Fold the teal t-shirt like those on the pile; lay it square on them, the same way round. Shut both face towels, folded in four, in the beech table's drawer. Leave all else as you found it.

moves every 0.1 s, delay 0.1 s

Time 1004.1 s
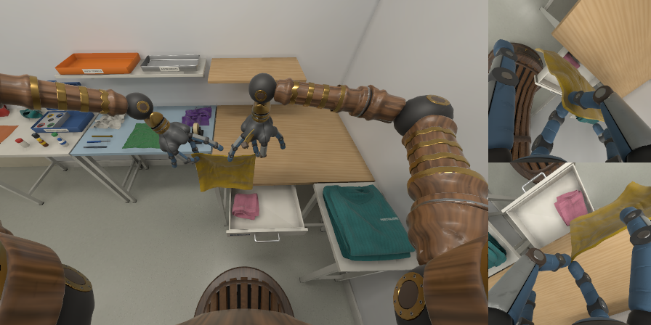C552 R514640374500600500471500596000t500490674i615500677m502509673r384500677e613572342 L450646372546589501497500600000t500510674i624500674m500492673r384500677e355529307 E500552

R500511499 L500513499
R500514499 L500515499
R500513499 L500514499
R500511499 L500513499
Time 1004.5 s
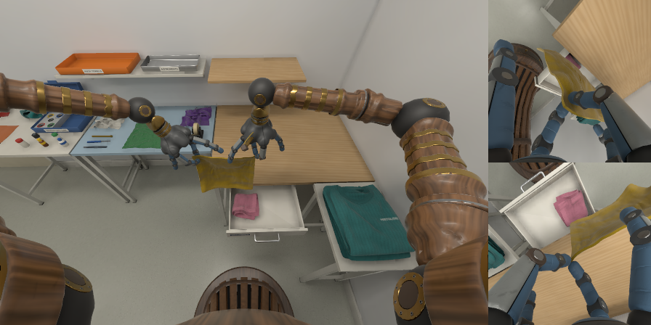C552 R514644374500600500471500596000t500490674i615500677m502509673r384500677e613574342 L450651372546589501498500600000t500510674i624500674m500492673r384500677e355532309 E500552

R501510500 L500511499
R501508502500500501500 L501509501
R501506505 L501506505
R501505511 L501504511
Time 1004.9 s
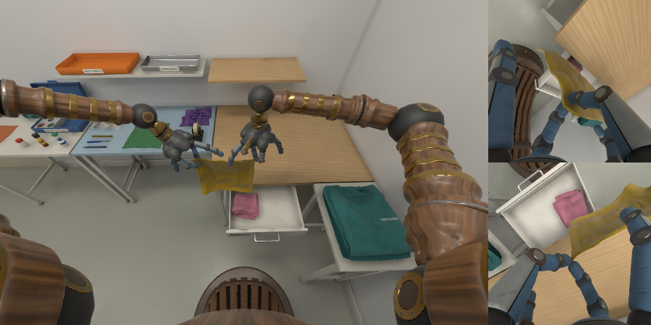C552 R513649374500600500471500596000t500490674i615500677m502509673r384500677e613577341 L450656373546589501497500600000t500510674i624500674m500492673r384500677e355536311 E500552

R500504517e492500504 L500504517
R500503519e491497505 L500503519
R500503518 L500503519
R501502518 L501502518
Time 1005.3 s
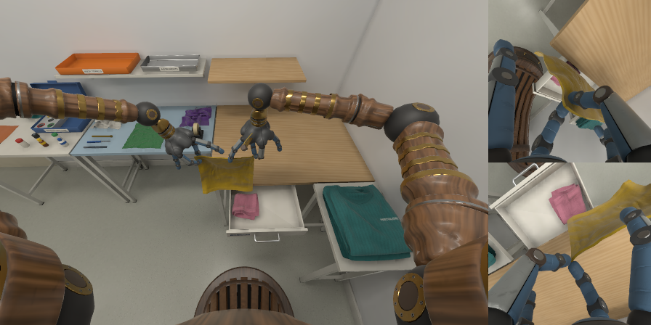C552 R513651381500600499471501596000t500490674i615500677m502509673r384500677e610577343 L450658379546589501498500600000t500510674i624500674m500492673r384500677e357540314 E500552

R501502518 L501502518
R501502518 L500502518
R500502519 L501502519
R500503519 L500503519
